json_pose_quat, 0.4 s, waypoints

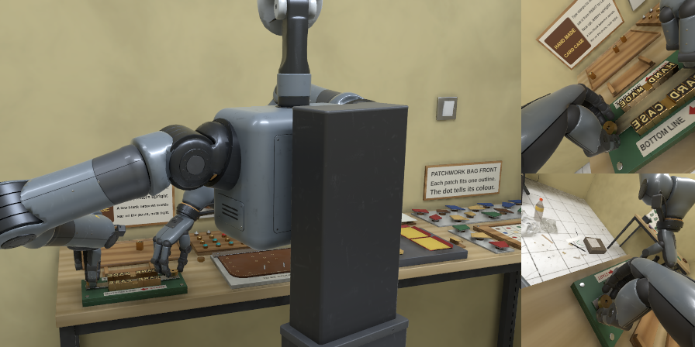R 444 82 46, 0 3 -100, -22 98 3, 27, tips 17 25 124, 26 69 124, 6 68 124, -13 40 67. L 494 274 44, 2 -1 -100, -95 31 -2, 27, tips 17 -25 124, 25 -69 125, 6 -69 125, -13 -40 67. Base. Camera -795 635 578, 82 -54 -21, -55 -83 0
{"right": {"position": [0.444, 0.082, 0.046], "rotation": [0.002, -0.110, 0.994, 0.016], "gripper": 0.027, "thumb": [0.017, 0.025, 0.124], "index": [0.026, 0.069, 0.124], "middle": [0.006, 0.068, 0.124], "ring": [-0.013, 0.040, 0.067]}, "left": {"position": [0.494, 0.274, 0.044], "rotation": [0.006, -0.589, 0.808, -0.009], "gripper": 0.027, "thumb": [0.017, -0.025, 0.124], "index": [0.025, -0.069, 0.125], "middle": [0.006, -0.069, 0.125], "ring": [-0.013, -0.040, 0.067]}, "base": [0.000, 0.000, 0.000]}

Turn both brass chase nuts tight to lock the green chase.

{"right": {"position": [0.443, 0.083, 0.044], "rotation": [-0.003, -0.304, 0.953, 0.015], "gripper": 0.019, "thumb": [0.017, 0.028, 0.124], "index": [0.025, 0.062, 0.124], "middle": [0.006, 0.066, 0.125]}, "left": {"position": [0.499, 0.274, 0.044], "rotation": [0.010, -0.738, 0.675, -0.012], "gripper": 0.005, "thumb": [0.017, -0.031, 0.123], "index": [0.025, -0.063, 0.124], "middle": [0.006, -0.063, 0.124]}}
